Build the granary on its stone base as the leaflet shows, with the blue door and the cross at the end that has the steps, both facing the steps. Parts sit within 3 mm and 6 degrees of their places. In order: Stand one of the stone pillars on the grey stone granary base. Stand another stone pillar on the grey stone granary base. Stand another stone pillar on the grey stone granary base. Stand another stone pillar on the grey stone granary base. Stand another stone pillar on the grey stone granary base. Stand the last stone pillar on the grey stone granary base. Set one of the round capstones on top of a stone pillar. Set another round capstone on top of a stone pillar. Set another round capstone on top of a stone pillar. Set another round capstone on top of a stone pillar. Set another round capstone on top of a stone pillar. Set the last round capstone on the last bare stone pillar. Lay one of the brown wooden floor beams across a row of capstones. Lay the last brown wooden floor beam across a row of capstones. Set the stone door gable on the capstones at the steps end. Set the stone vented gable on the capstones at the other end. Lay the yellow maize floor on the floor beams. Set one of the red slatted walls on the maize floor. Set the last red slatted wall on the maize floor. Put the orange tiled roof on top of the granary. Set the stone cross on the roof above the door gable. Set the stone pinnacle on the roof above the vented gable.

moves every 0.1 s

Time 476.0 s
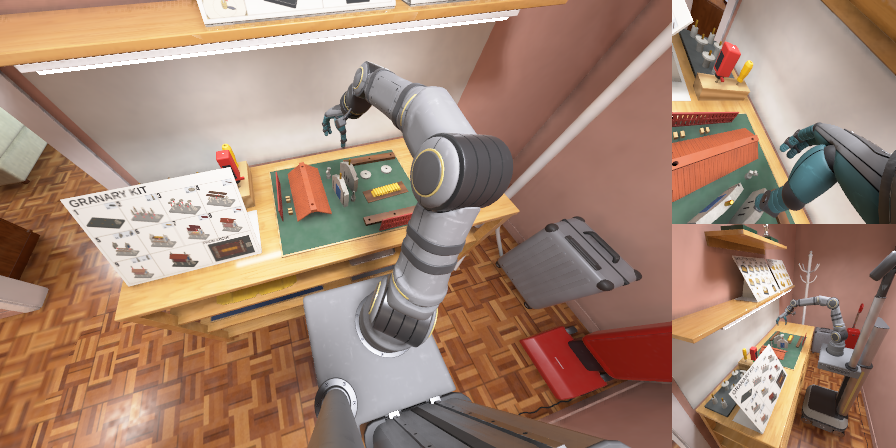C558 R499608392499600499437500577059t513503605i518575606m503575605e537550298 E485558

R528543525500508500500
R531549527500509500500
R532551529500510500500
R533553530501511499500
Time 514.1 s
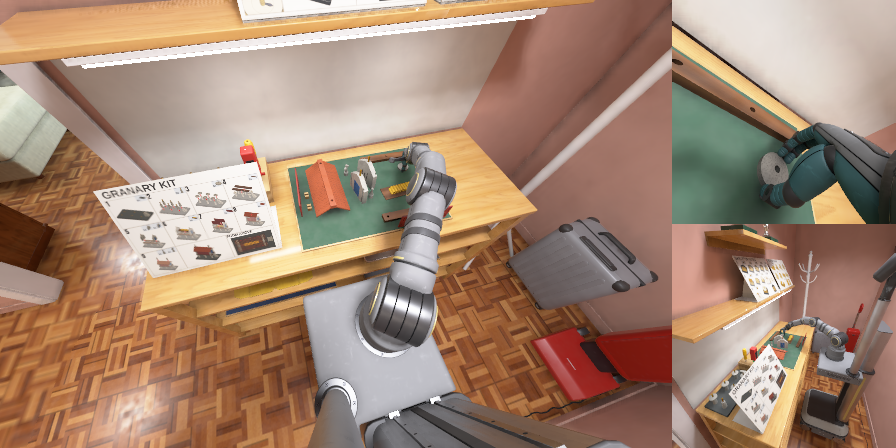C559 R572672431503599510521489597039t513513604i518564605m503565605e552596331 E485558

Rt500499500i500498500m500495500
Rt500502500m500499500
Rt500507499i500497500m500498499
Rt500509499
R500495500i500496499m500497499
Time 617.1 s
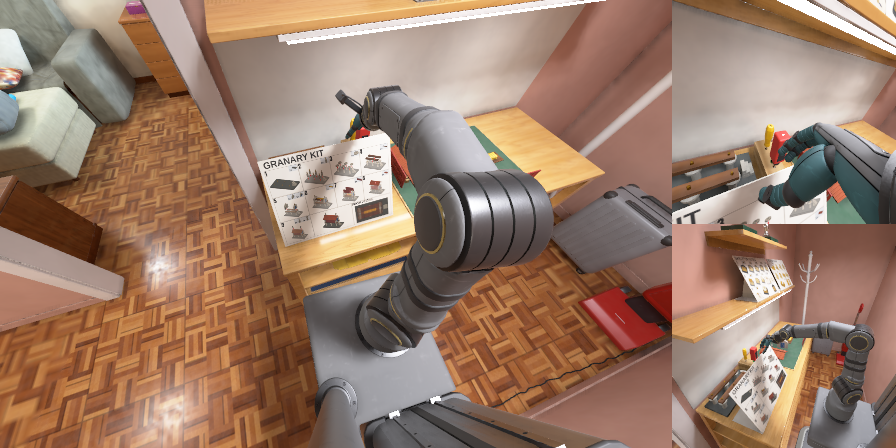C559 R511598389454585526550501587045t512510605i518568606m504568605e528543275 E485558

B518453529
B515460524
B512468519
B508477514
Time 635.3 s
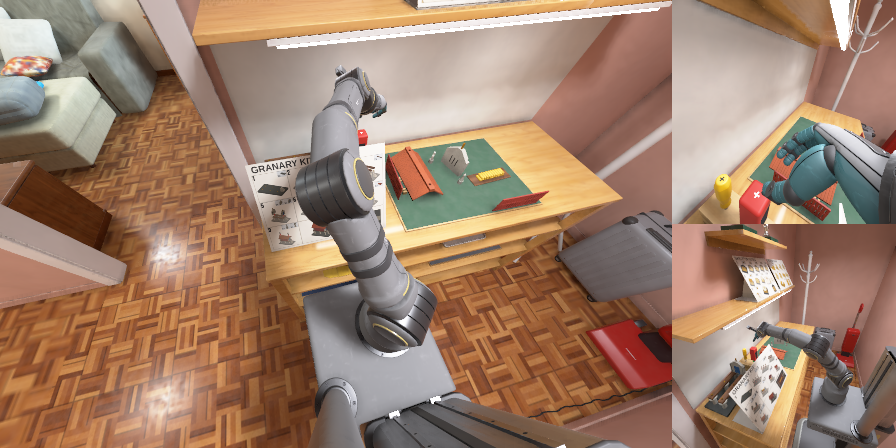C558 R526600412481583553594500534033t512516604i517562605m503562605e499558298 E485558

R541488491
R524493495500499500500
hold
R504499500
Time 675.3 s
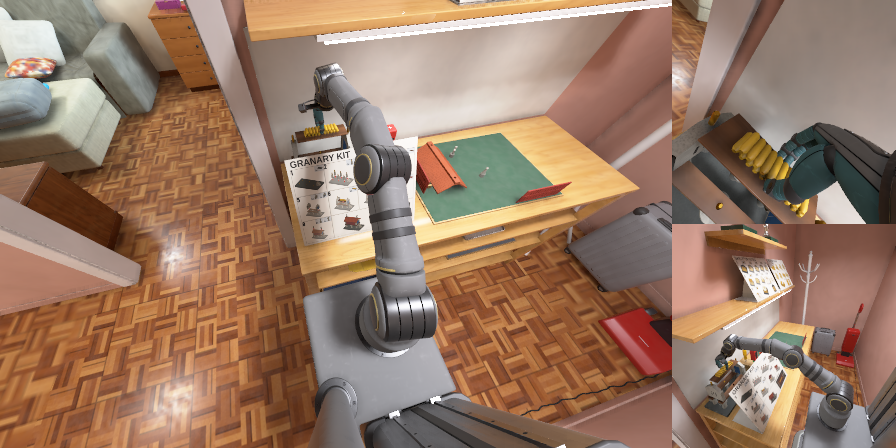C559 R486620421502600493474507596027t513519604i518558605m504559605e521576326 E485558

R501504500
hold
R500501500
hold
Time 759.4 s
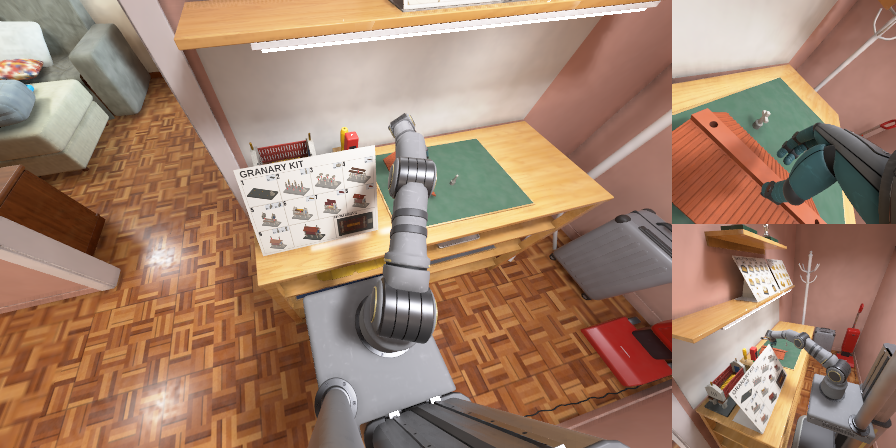C559 R575655418499600505597500525035t513516605i518563605m503563605e539588332 E485558

R502517500
R502523500
R501521500
R500515500
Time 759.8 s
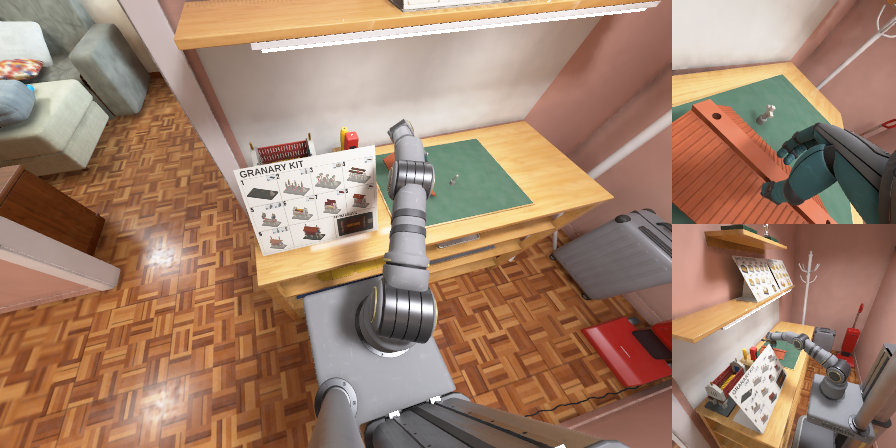C559 R576661418499600505597500525035t513516605i518563605m503563605e540591332 E485558

hold
R500503500
hold
hold
Rt500507500i500496500m500495500
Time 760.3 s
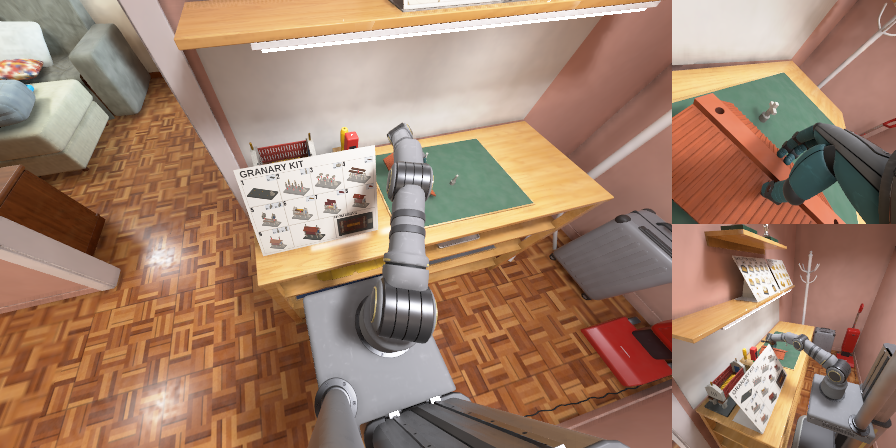C559 R576663418499600505597500525035t513516605i518563605m503563605e539592333 E485558

hold
Rt500507500i500496500m500495500
Rt500506500i500496500m500495500
Rt500505499i500496500m500495500
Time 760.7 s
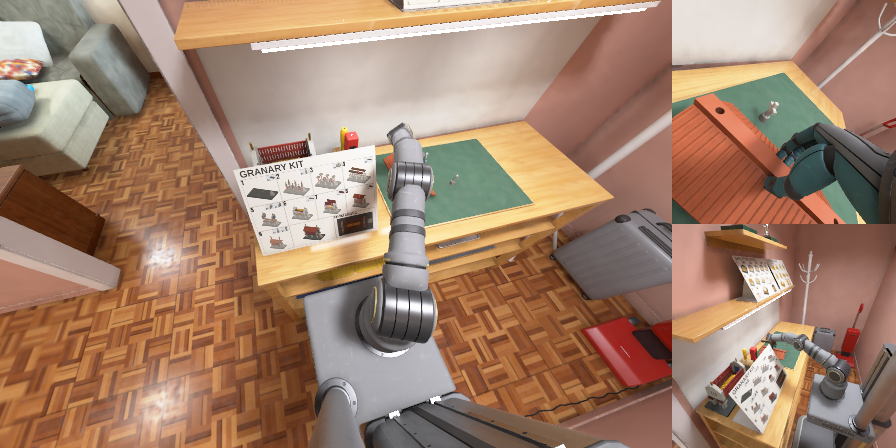C559 R576663418499600505597500525023t513523605i518558605m504558606e540592333 E485558

Rt500500499i500496500m500500499
Ri500496500m500500499
Ri500495500
Rt500505499i500498499m500498500
Rt501513497i500494498m500495499
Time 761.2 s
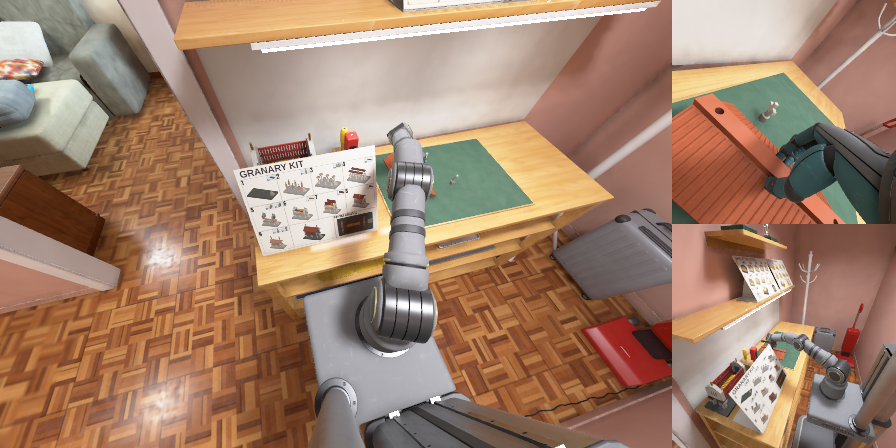C559 R576663418499600505597500525020t513523604i518555605m504557605e539592333 E485558

Rt502520494i499489496m500493498
Rt502520494i499488496m500493498
Rm500492497
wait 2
R500499500t502519493
R500497500
R500494500
R500490500
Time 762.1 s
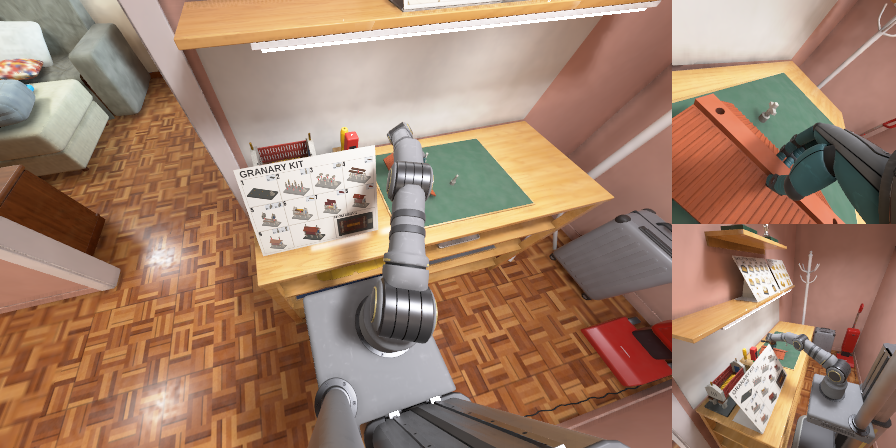C559 R576663418499600505597500525017t513525604i517554605m503555604e539592333 E485558

R500481499
R500470499500500500500
R499457496500498500500
R497445494500495500500
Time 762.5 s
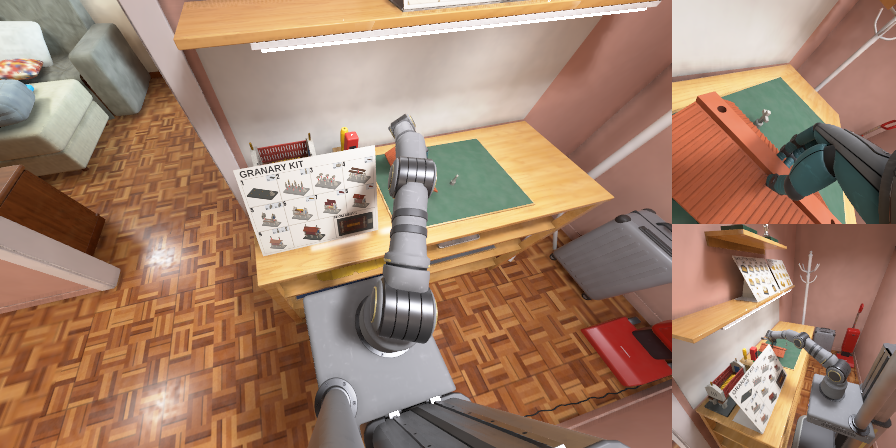C559 R576656418499600505597500525017t513525604i517555605m503555604e539588331 E485558

R495437490500492499500
R493437489500490499500
R495453490
R497473494
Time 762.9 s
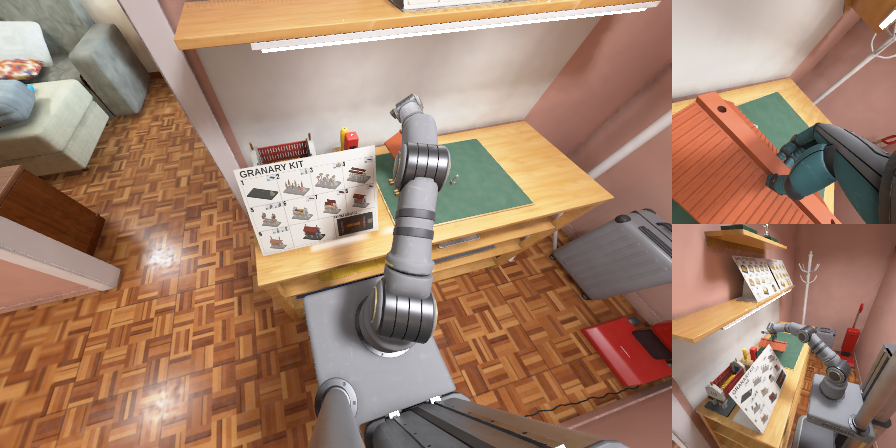C559 R574638415499600505594499534017t513525604i517555605m503555604e539575325 E485558

hold
R500495499500499500500
hold
hold
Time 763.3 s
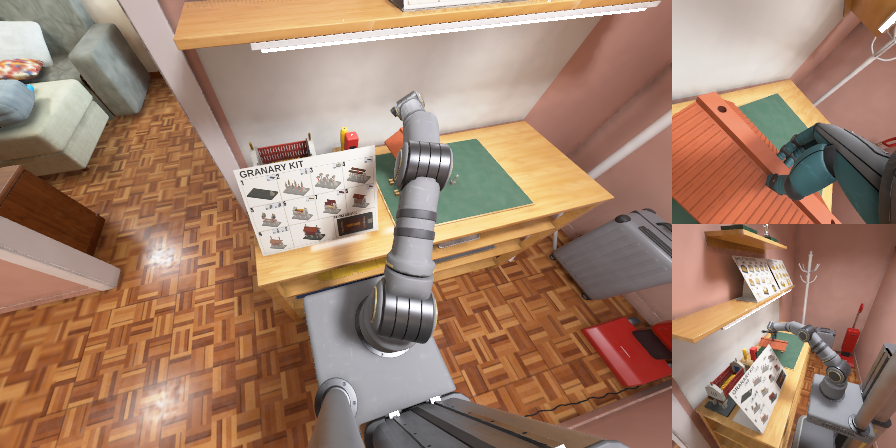C559 R574635415499600505594499535017t513525604i517555605m503555604e538573324 E485558

hold
R496484497499496500500
R491469494499492499500
R485452490499487499500t501518494i500487496m501495499e501472480
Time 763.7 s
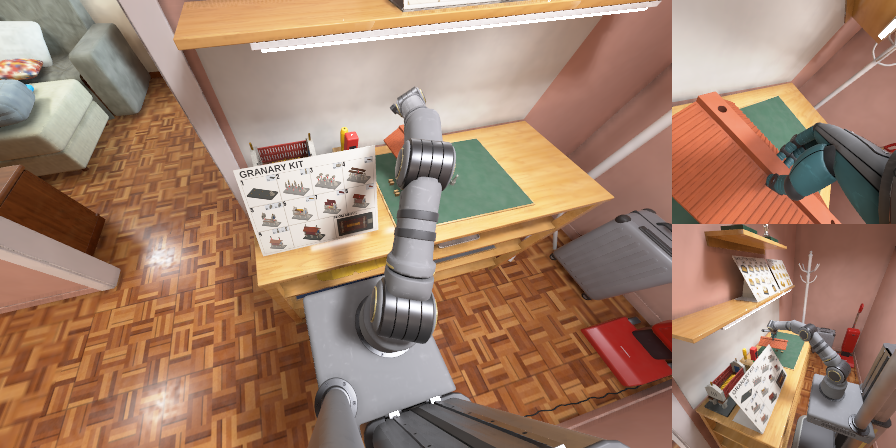C559 R572630414499600504592499540017t513525604i517555605m503555604e538571323 E485558

R481443488498484499500
R478439487498482499500
R475438488498481499500
R472438488499480500500
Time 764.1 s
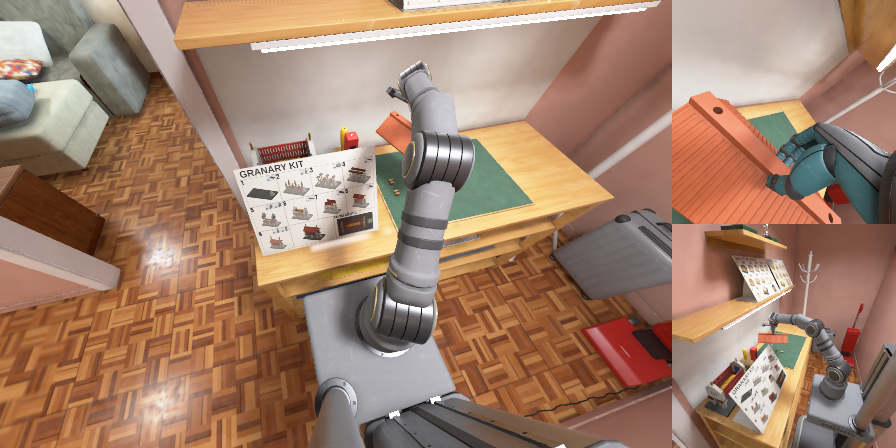C559 R565612410500600503582499557017t512525604i518554605m504556605e538561314 E485558

R469439488499479500500
R465442489500478500500
R461446490500477500500
R455454491501476499500
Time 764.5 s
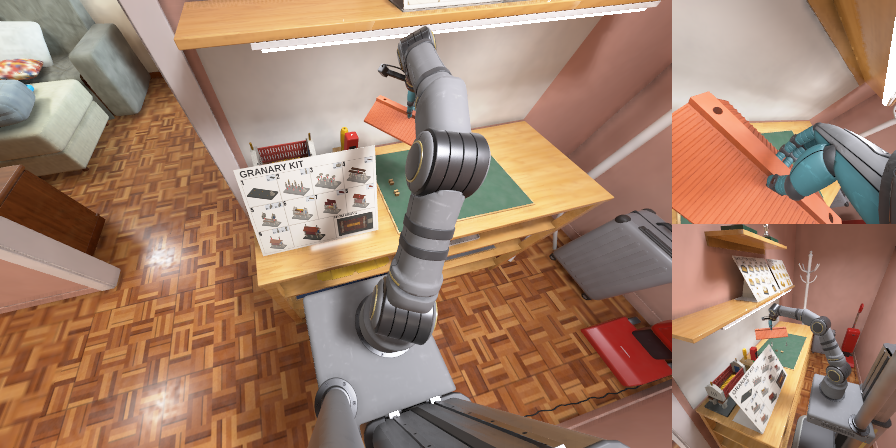C559 R556597407499600502569499573017t512525604i518554605m504556605e537555307 E485558

R450462491502475499500
R445472492503475498500
R441480493503475498500t503519493i499488496m499494497
R438488494504476498500
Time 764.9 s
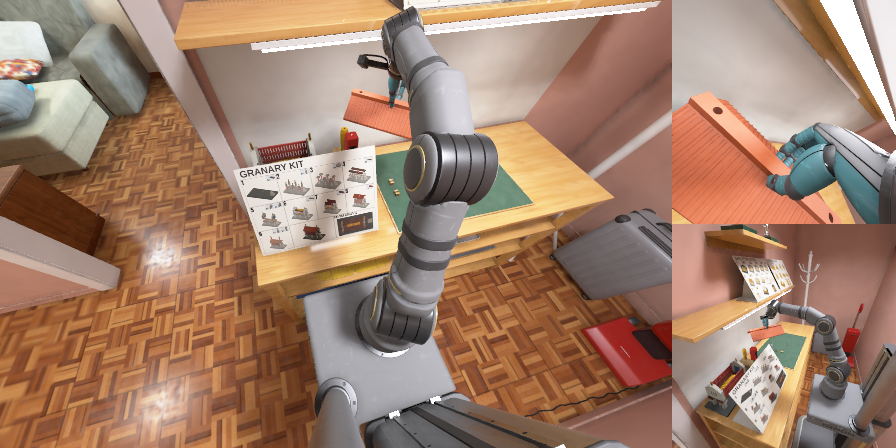C559 R539587405501600505546496588017t512525604i518554605m504556605e534550300 E485558

R436494495505476499500
R435497495505476499500
R435498495506476499500
R434499495506476499500
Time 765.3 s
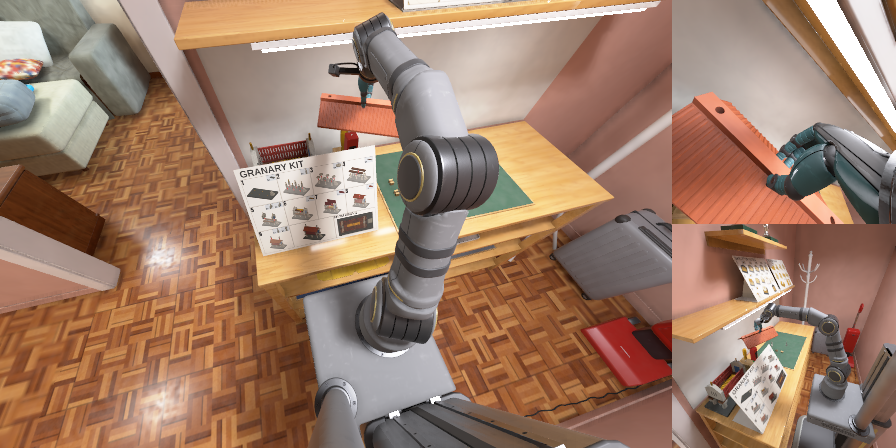C559 R516586403500599511518489598017t512525604i518554605m503555605e531548296 E485558

R434499495506476499500
R434500495506476500500
R435501496505476501500
R436506498505478501500e497504509
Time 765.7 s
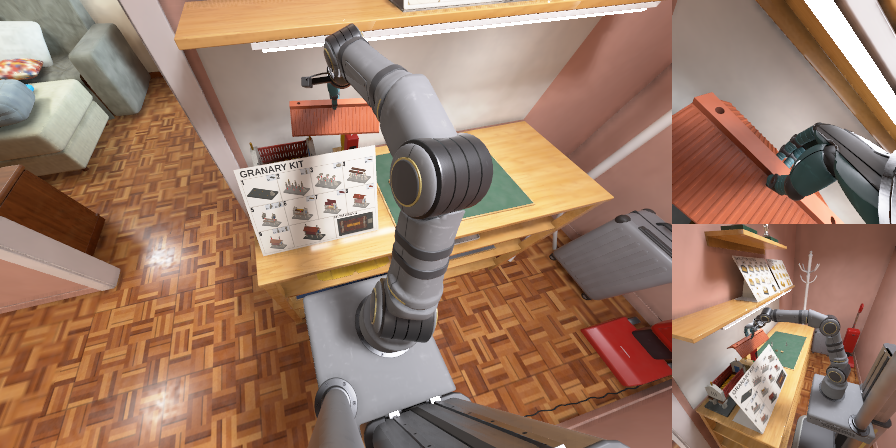C559 R495587402497599517492483598017t512525604i518554605m503555605e529548295 E485558

R436510500504480501500
R438517503503484501500
R440523506502488501500
R444531509
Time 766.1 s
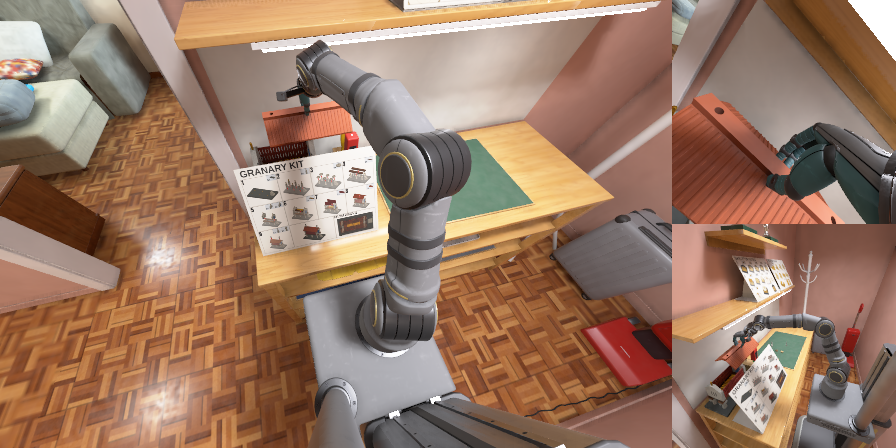C559 R475593403493598519475480595017t512525604i518554605m503555605e527550300 E485558

R448536512499496500500
R451540514497499500500
R453540516495500499500
R458535516492501498500
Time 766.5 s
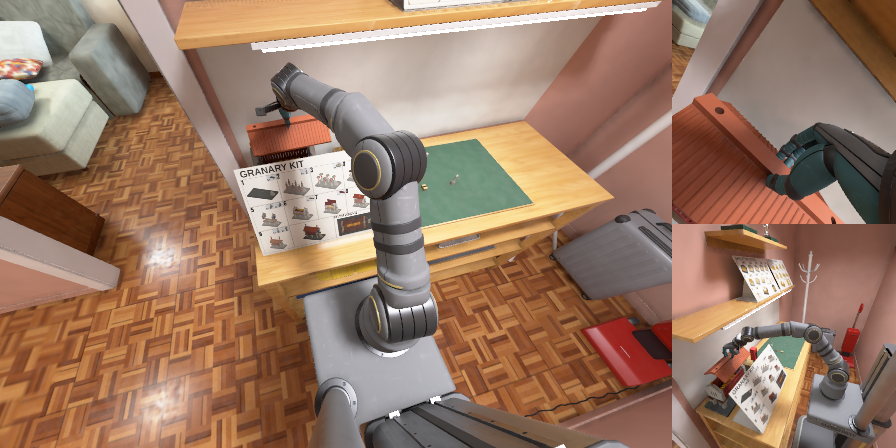C559 R459605408494599515473484595017t512525604i518554605m503555605e519558311 E485558

R464528515489501497500
R476521512488500497500
R486516507490499497500
R494512503493499498500
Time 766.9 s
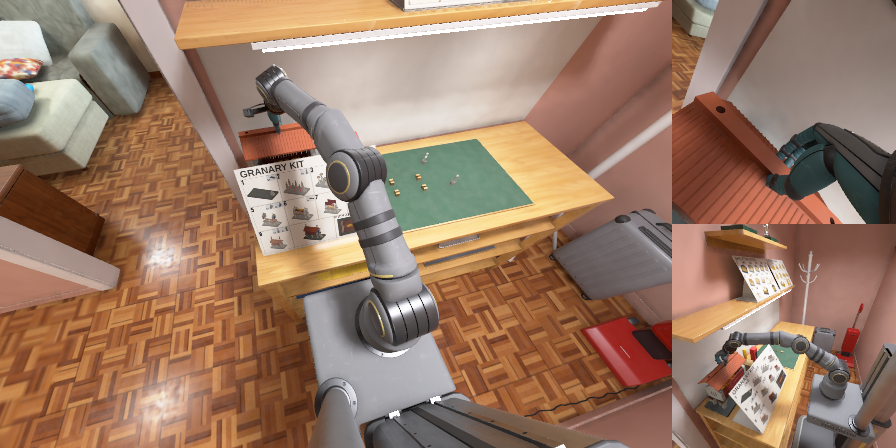C559 R451613411497600503473497596017t512525604i518554605m503555605e509573320 E485558

R498508501
R500505500
hold
R501500499
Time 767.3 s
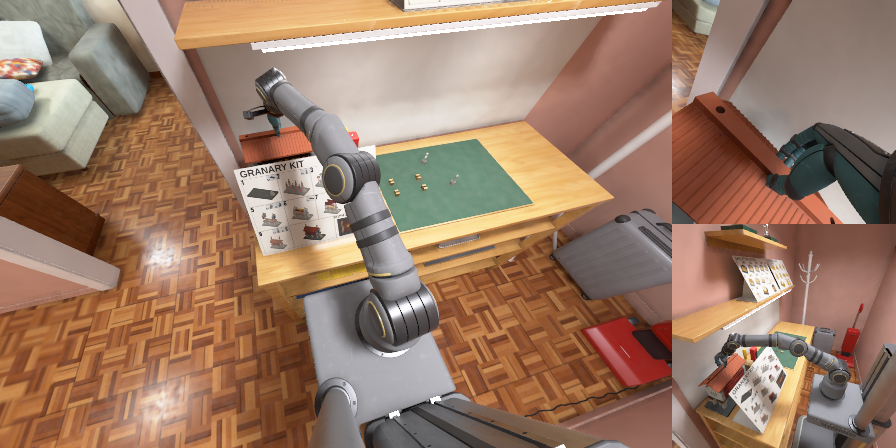C559 R451616411498600500473499596017t512525604i518554605m503555605e507577322 E485558

hold
hold
hold
hold
hold
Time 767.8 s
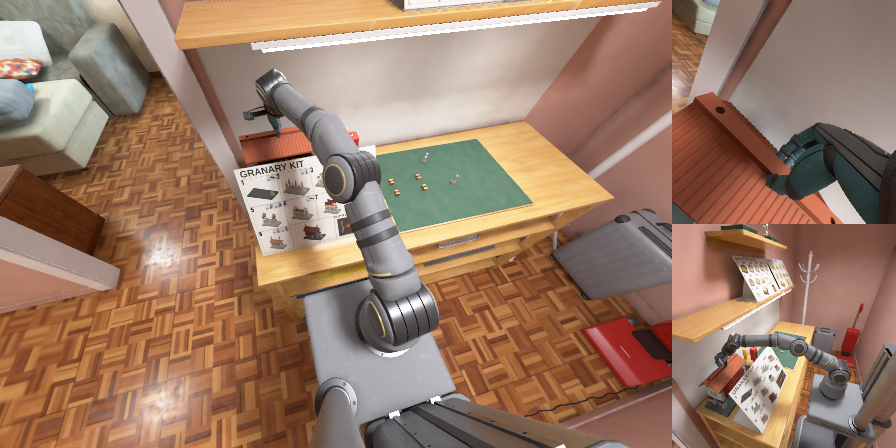C559 R451616411498600501473499596017t512525604i518554605m503555605e507576322 E485558

hold
R502497499
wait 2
R502497499
hold
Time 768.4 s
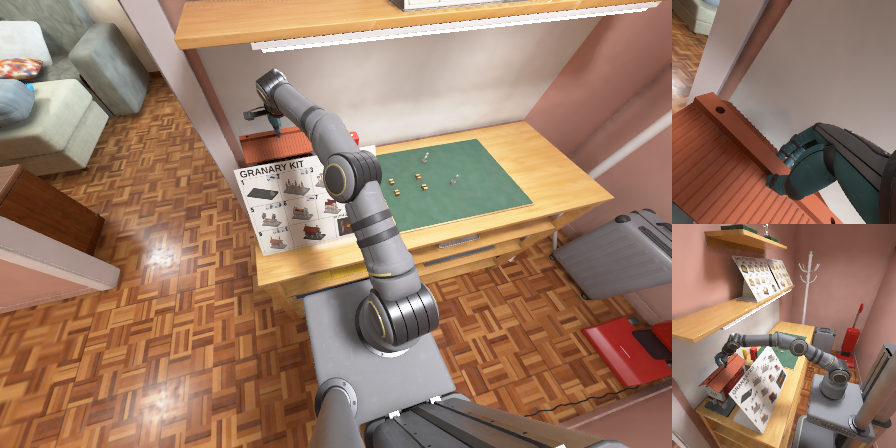C559 R451616411498600501473499596017t512525604i518554605m503555605e507576322 E485558

hold
hold
R502498499501501500500
R503499499501503500500
R504500499502504501500
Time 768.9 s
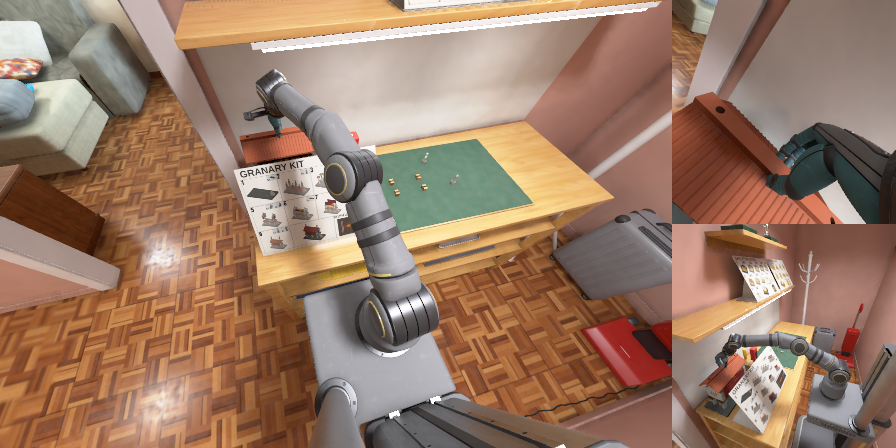C559 R451616411498600501474498596017t512525604i518554605m503555605e507575322 E485558

R503501499
R502500499
R502501499500500500500
R501502499
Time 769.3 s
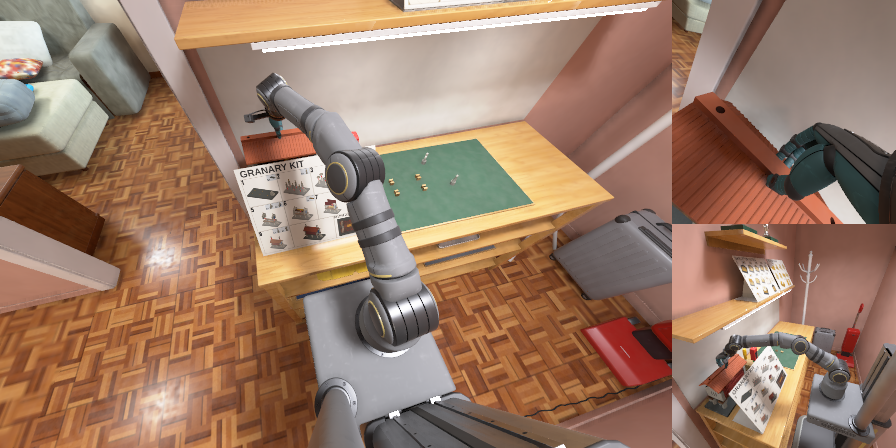C559 R452617411497600502476497597017t512525604i518554605m503555605e508574321 E485558

R501502499
R501502499
R501501499
R502501500
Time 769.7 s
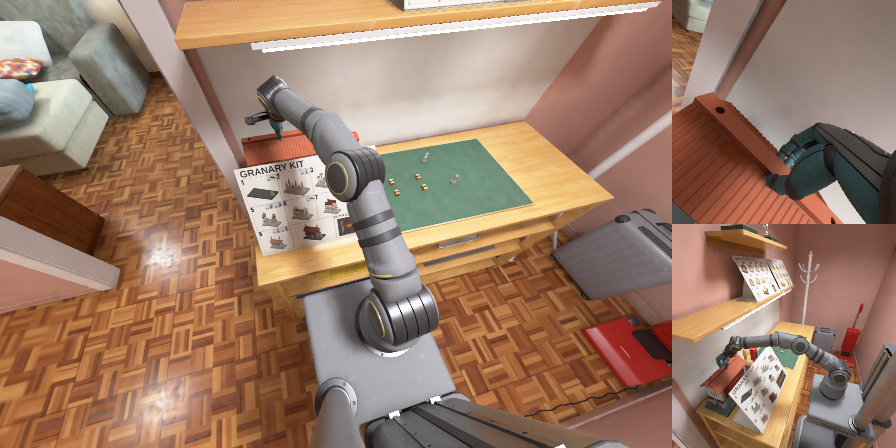C559 R452619411497600502476497597017t512525604i518554605m503555605e508574321 E485558

R502501500
R502501500
hold
hold
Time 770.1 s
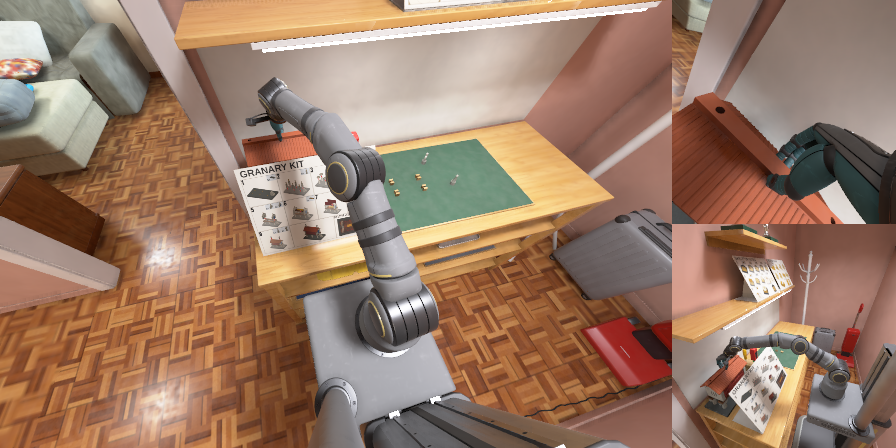C559 R452620411497600502476497597017t512525604i518554605m503555605e508574321 E485558

R501498499
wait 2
R501500499
R500503500
R500506500
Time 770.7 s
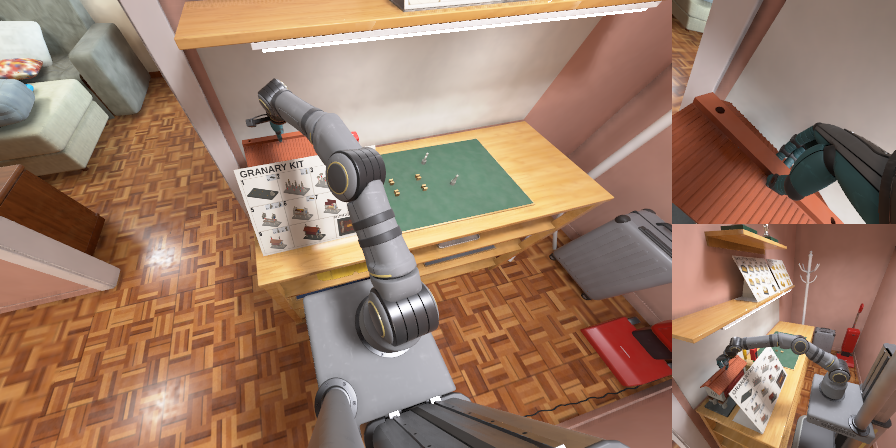C559 R452621411497600502476497597017t512525604i518554605m503555605e508574321 E485558

R500508500
R501509499
R501509499
R501506499
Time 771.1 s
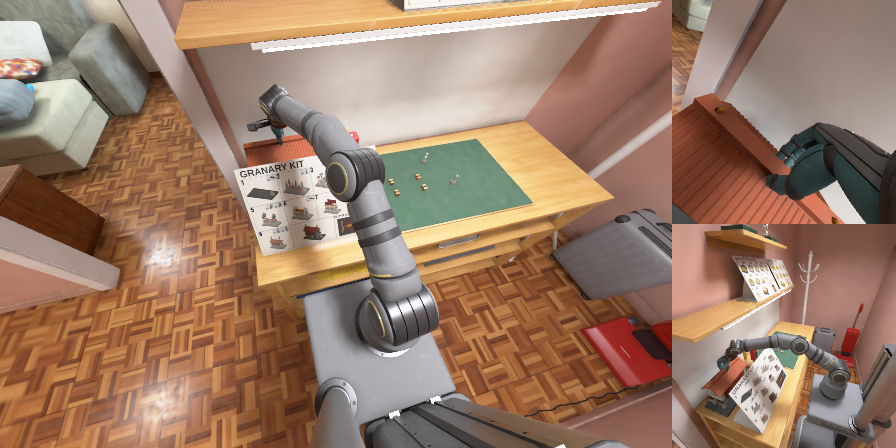C559 R451624411497600502476497597017t512525604i518554605m503555605e508574321 E485558

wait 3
R501500500t501510497i499494498m501497499
Rt500499500i500499500m500499500
Ri500501500m500501500
Rt500499500i500502500m500502500
R501500499t500499500i500502500m500503500
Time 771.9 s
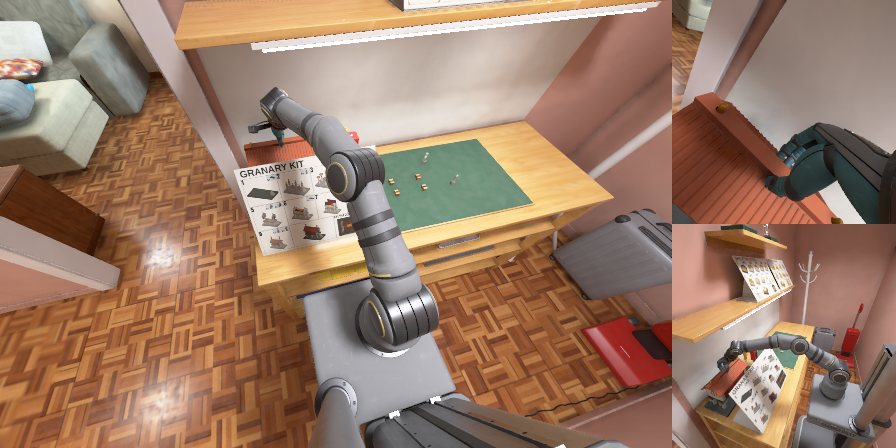C559 R451625411497600502476497597021t512523604i518557605m503557605e508575322 E485558

Rt500498500i500503500m500503500
Rt500492500i500506500m500507500
Rm500504500
hold
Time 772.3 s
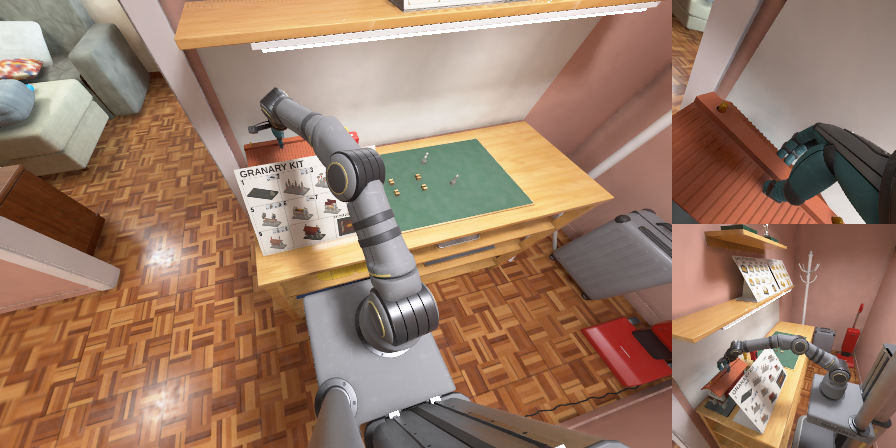C559 R451625411497600502476497597033t512517604i518562606m503563605e508574322 E485558

Rt501497500
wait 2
R501494500
R501484500
R509473499500498499500
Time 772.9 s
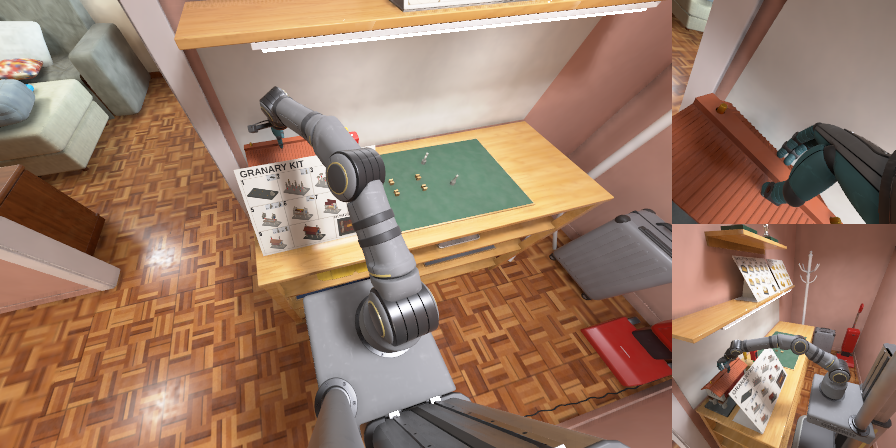C559 R451625411497600502476497597035t513515604i518563606m503563605e508574321 E485558

R522467498501496497500
R538467496502493494500
R552472495502490492500
R561478493503488490500e541469484
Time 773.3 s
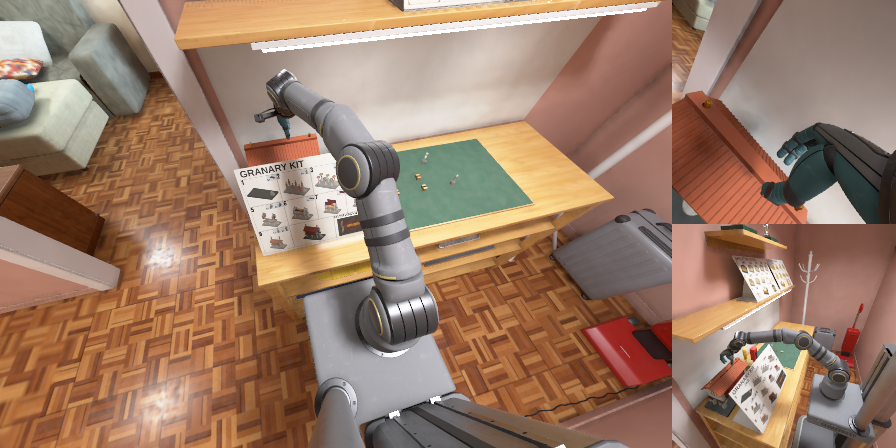C559 R461614410502600504470497595035t513515604i518563606m503563605e514567319 E485558

R567484493503486489500
R568487492504485488500
R569488492504485488500
R568489491504486489500
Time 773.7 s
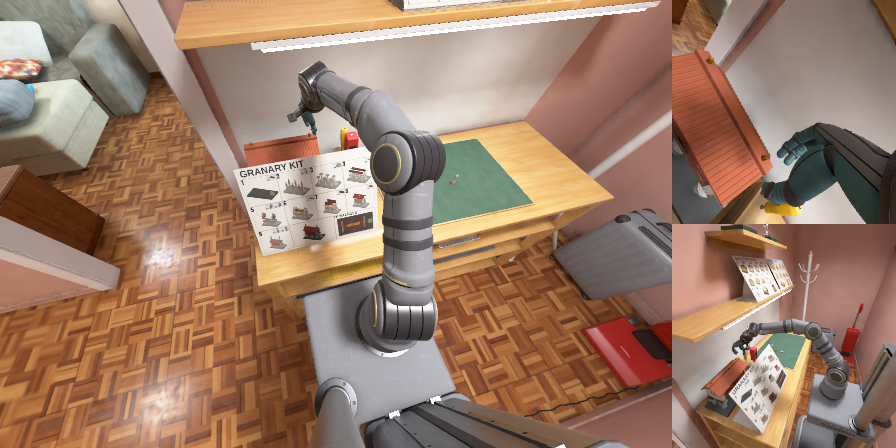C559 R479610408512599509457497590035t513515604i518563606m503563605e528558312 E485558

R567490492504487490500
R562491492504489491500
R556492494504491493500
R542494495503493495500
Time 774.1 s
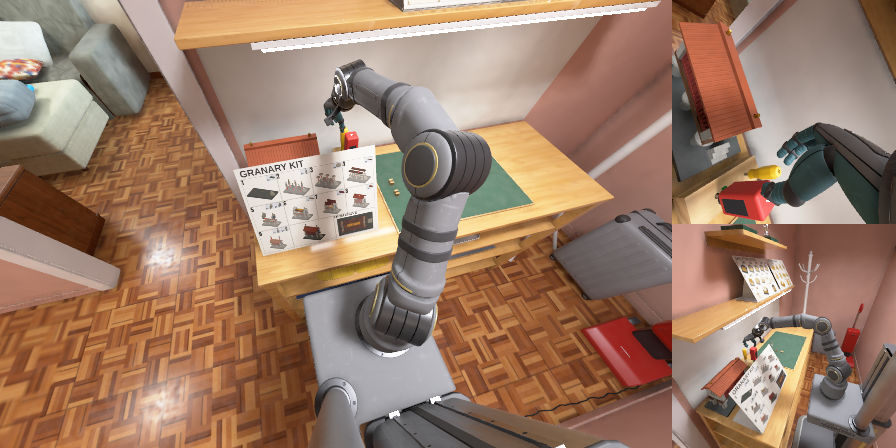C559 R500607406521596516444498583035t513515604i518563606m503563605e537553305 E485558

R526496497
hold
hold
hold
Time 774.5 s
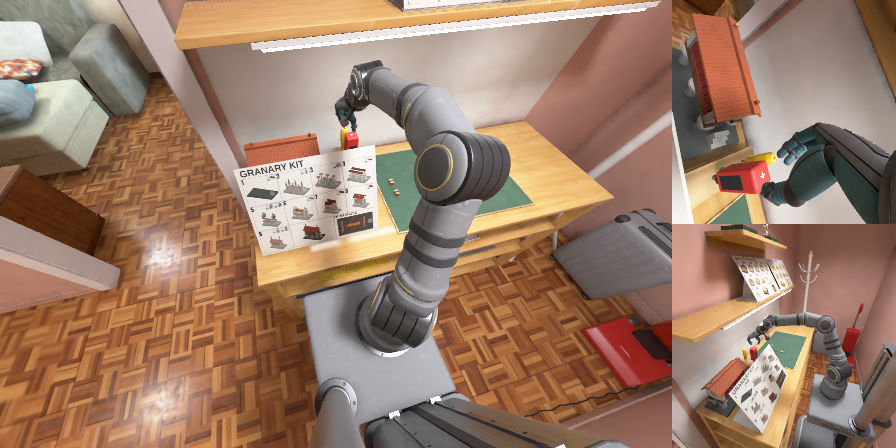C558 R509605405523595519440498580035t513515604i518563606m503563605e539552302 E485558

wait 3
R500500501
hold
hold
R500500501
hold
hold
B500496500
B500485500
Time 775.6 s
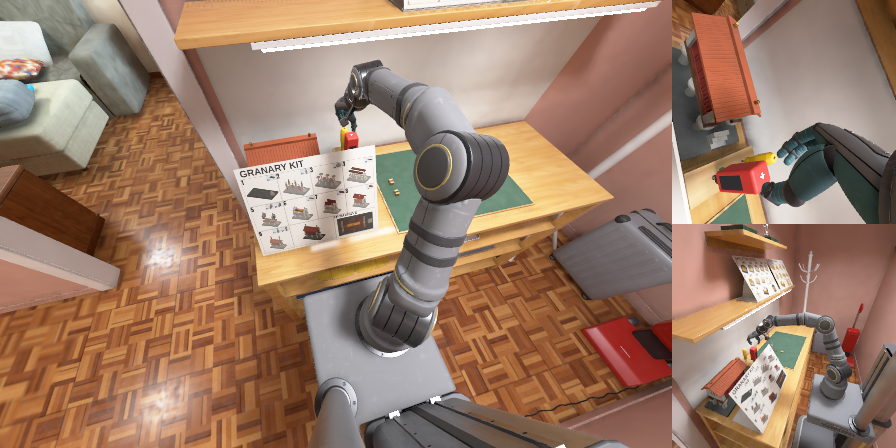C558 R509605405523595519440498580035t513515604i518563606m503563605e540552303 E485558

B500469500
B500455500
B500446499
B500444499
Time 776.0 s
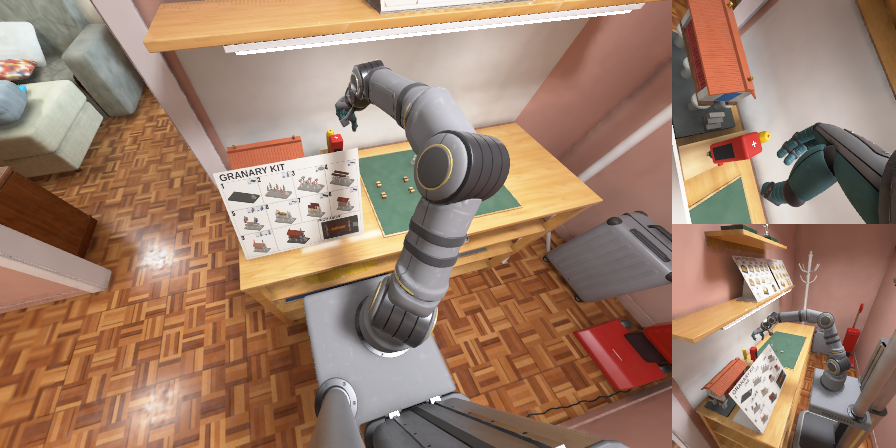C558 R509605405523595519440498580035t513515604i518563606m503563605e543552303 E485558

B500448500
B500457500
B500470500
B500486500
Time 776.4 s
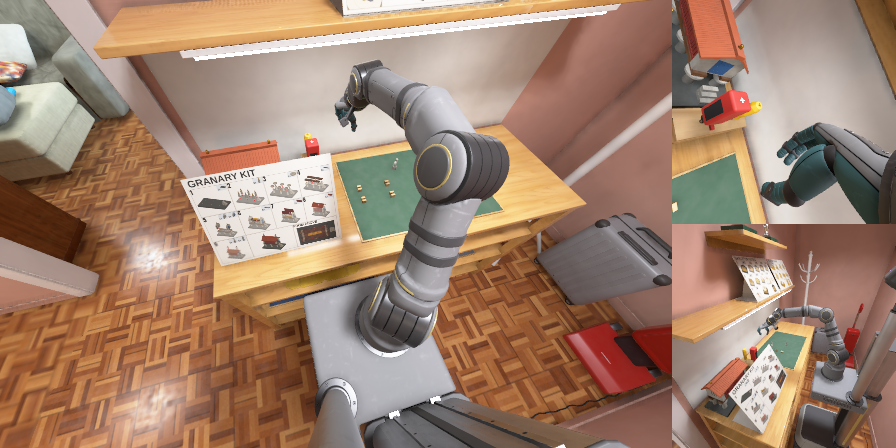C559 R508606405523595519440498580035t513515604i518563606m503563605e538552302 E485558

hold
hold
hold
hold
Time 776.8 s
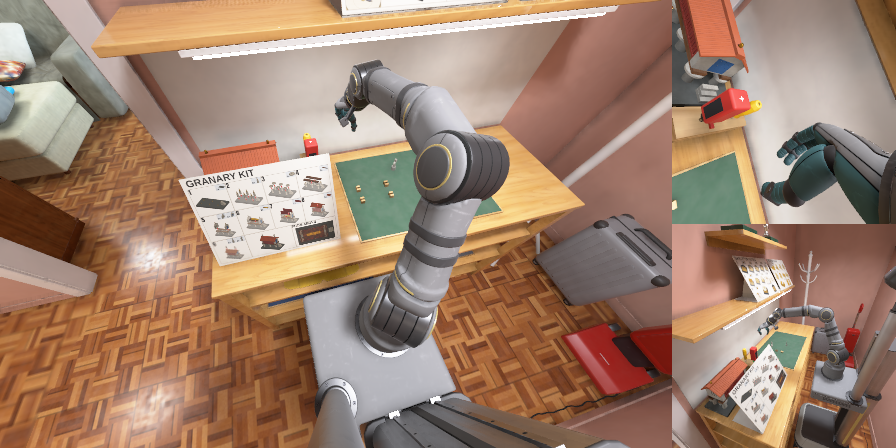C558 R509605405523595519440498580035t513515604i518563606m503563605e540552303 E485558

hold
hold
R512507505501499499500t500503500i500497500m500498500
R524514511502497498500t500505500i500494500m500496500
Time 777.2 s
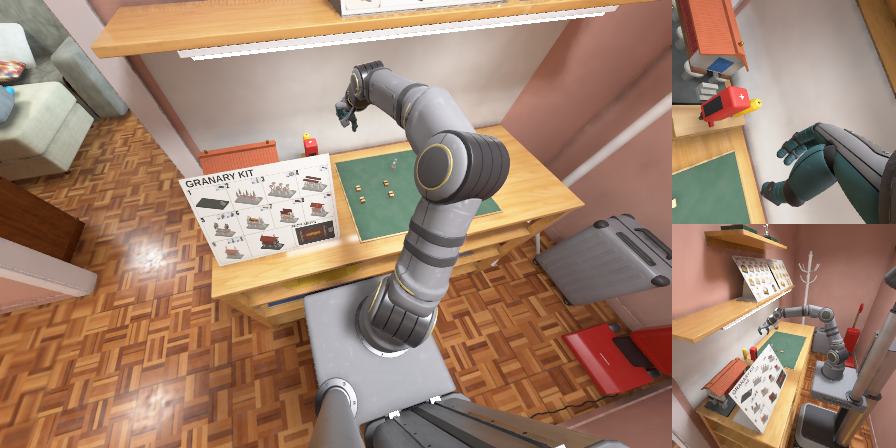C558 R510606406523595520440498580033t513516604i518562606m503562605e540552303 E485558

R539523518503494496500t500505500m500496500
R548529522503492495500t500505500i500496500m500496500
R554532524505491494500t500504499i500497499m500499500
R557534525506489493500t500501500i500499500m500499500
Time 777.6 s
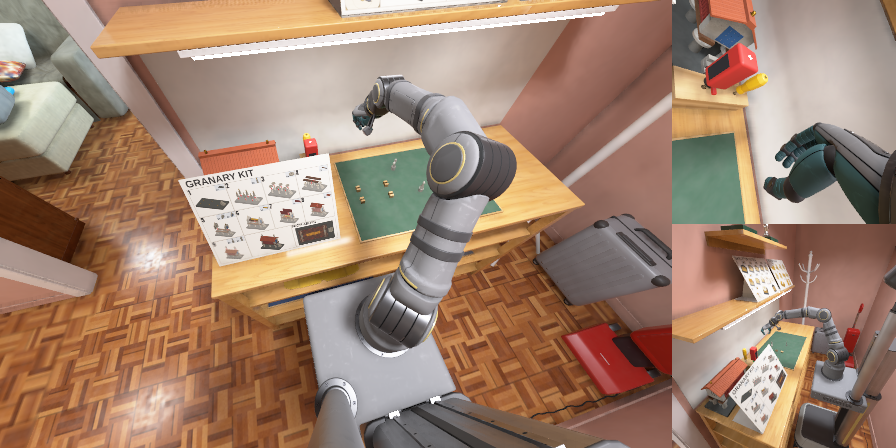C559 R525615413526593526433499574022t513522604i518556605m503558605e546557307 E485558

R558535525507488493500t500503499i500497499m500499500
R558535525507488492500t500509498i500493498m500497499
R557537525507488493500t500501500i500499500m501500500
R556539524508488493500t500504500i500498500m500499500
